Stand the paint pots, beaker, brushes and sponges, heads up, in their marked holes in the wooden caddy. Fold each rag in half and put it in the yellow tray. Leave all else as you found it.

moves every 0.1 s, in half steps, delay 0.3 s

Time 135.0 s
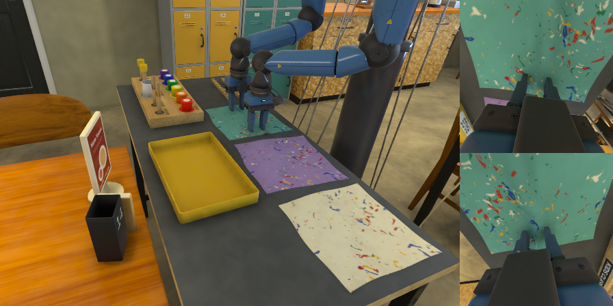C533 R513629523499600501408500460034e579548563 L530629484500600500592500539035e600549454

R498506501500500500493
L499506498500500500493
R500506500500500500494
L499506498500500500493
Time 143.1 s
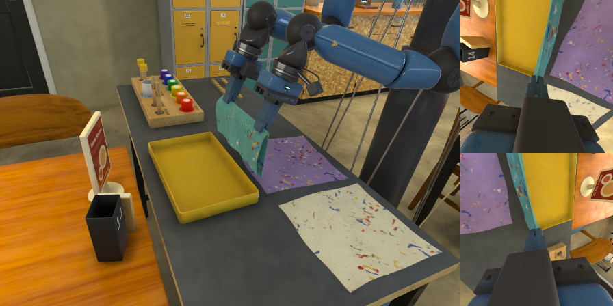C533 R501588446467593484416463459002e582548504 L520588407467593485584536541002e618548411

R441504473496502509500 L441504473496500509500
R444506474496500509500 L441504473496500509500
R444506474496500509500 L440506472496500509500
R441508473496500509500 L443506472496500509500
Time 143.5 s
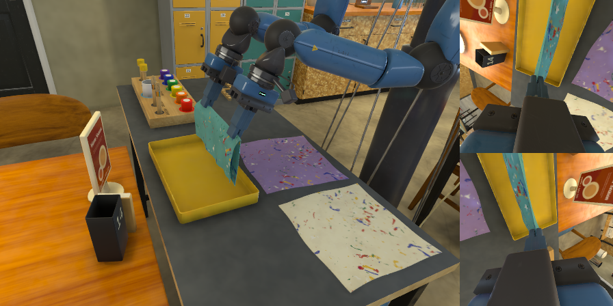C533 R486589440460590481419456462002e574547498 L505589400460590481581544538002e608545410

R445510476495500507500 L447508475496500509500
R451512479497500506500 L450512477497500506500
R462514482498500505500 L460516481498500505500
R470518487 L469518485498500504500
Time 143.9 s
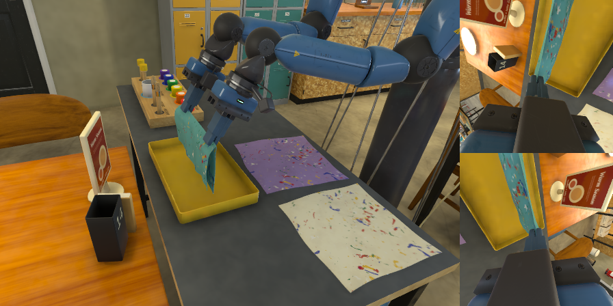C533 R473591433454586479422449464002e565545492 L492591394454586479578550536002e598542409

R476522490499500503500 L476522490
R482524492 L482522492
R487520493 L487520493
R491514496 L491514496
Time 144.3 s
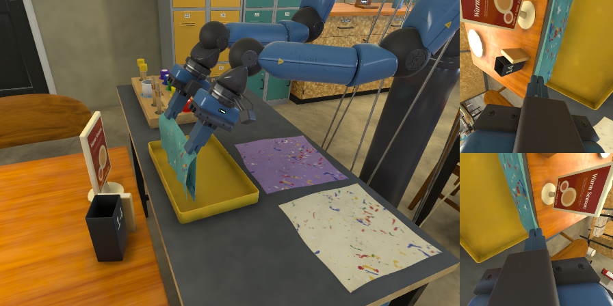C533 R464594429451584478423446465002e558542488 L482594390451584477577554535002e591539408

L496508498
R500502500
hold
hold
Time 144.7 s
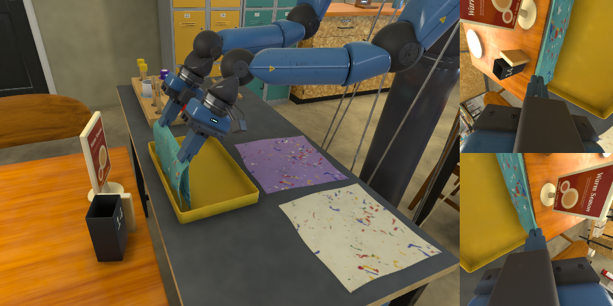C533 R461599428451584477424446465002e555540486 L479599388451584477577554535002e586536407

hold
hold
hold
L502500499
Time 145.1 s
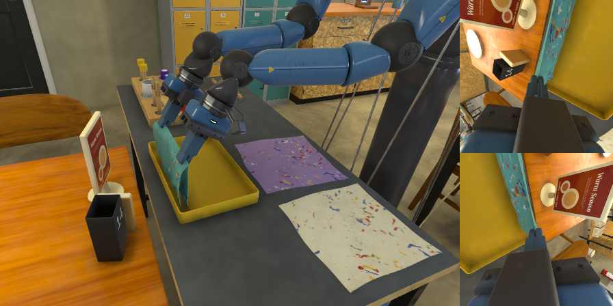C533 R461599428451584477424446465002e555540486 L479599388451584477576554535002e586536407

hold
hold
hold
hold
hold
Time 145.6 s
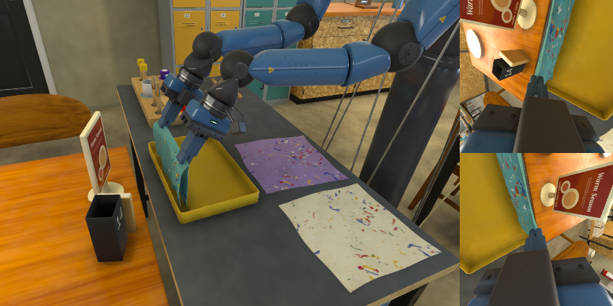C533 R461599428451584477424446465002e555540486 L479599388451584477576554535002e586536407

R504504502 L505504502
R510510506 L509510504
R517516509 L516516507
R522520511 L524522510
R525524511 L527526510499500503500
R525526511 L525524511
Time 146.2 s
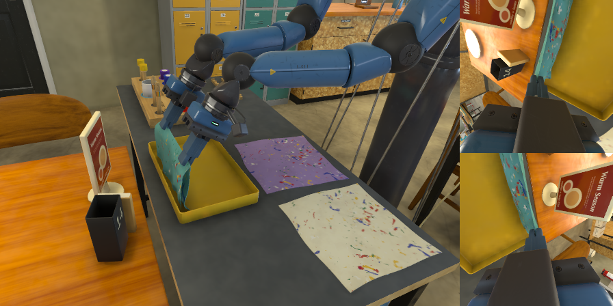C533 R462601428451584477424446465002e556540486 L480601389451584477576554535002e587537407

R525524511 L525526511500500500500
R525526511 L525526511
R525526511 L527526510
R526526513 L527524510
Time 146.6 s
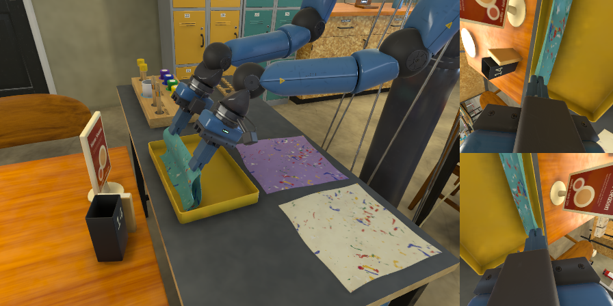C533 R467607431451584477424446465002e560542489 L486606391450584477576555535002e592540408

R525524511 L527524510
R526524513 L525524511
R526524513 L527524512
R527524515 L527524512
